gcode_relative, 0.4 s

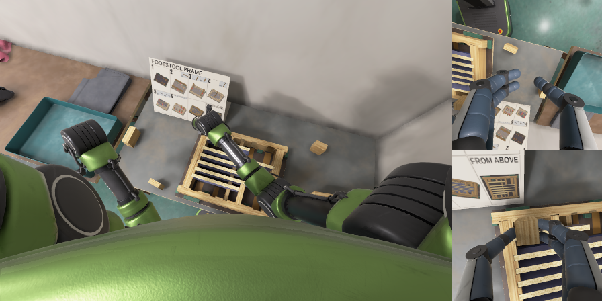R 524 65 948, 32 -26 -91, -32 -93 15, 30, tips 0 -23 144, 12 24 147, -12 24 146. L 304 420 1114, 0 0 -100, 15 99 0, 22, tips 0 21 146, 12 -18 146, -12 -19 147. Base. Head 0 69. Camera 88 2 1778, 36 0 -93, 0 -100 0

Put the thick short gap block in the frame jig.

T1 G91 G1 X-0.2 Y-0.1 Z-1.2 A-0.2 B0.0 C0.2 S14.9
T2 G91 G1 X0.0 Y0.0 Z0.0 A0.0 B0.0 C0.0 S21.5
